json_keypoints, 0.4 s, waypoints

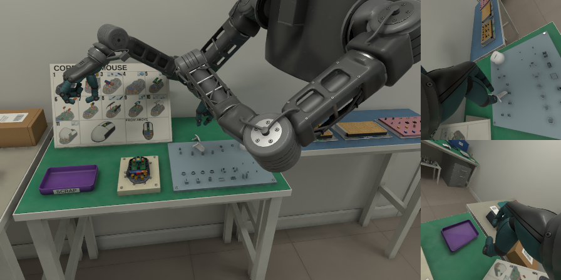R 616 -273 210, 15 4 -99, 95 26 15, 18, tips 17 24 107, 17 70 108, 6 43 75, -10 41 66. L 261 -165 139, 20 -20 -96, 97 20 16, 4, tips 15 -33 125, 16 -60 125, 6 -44 74, -10 -41 66. Base. Camera 651 636 587, -40 -77 -50, -90 44 5
{"right": {"points": [598.6, -278.4, 328.9, 598.3, -278.2, 207.4, 634.1, -268.6, 213.1], "thumb": [16.9, 23.9, 106.6], "index": [17.3, 69.7, 107.8], "middle": [6.0, 43.2, 74.6], "ring": [-9.7, 40.6, 65.8]}, "left": {"points": [236.9, -140.8, 253.7, 272.9, -162.1, 140.7, 249.9, -167.0, 136.7], "thumb": [15.1, -33.1, 124.6], "index": [16.0, -60.2, 125.4], "middle": [6.3, -43.7, 74.1], "ring": [-9.8, -40.6, 65.7]}, "base": [0.0, 0.0, 0.000]}

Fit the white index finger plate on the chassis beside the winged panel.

{"right": {"points": [601.9, -284.5, 330.8, 602.1, -284.4, 209.4, 637.6, -274.9, 215.1], "thumb": [16.9, 23.7, 106.7], "index": [17.3, 69.8, 107.8], "middle": [5.7, 43.3, 74.4], "ring": [-9.7, 40.7, 65.8]}, "left": {"points": [220.8, -170.9, 170.8, 248.3, -196.9, 56.3, 224.9, -196.9, 53.1], "thumb": [15.2, -33.1, 124.6], "index": [15.5, -60.2, 126.0], "middle": [6.3, -43.6, 74.1], "ring": [-9.8, -40.7, 64.8]}, "base": [-0.6, 0.1, 0.000]}
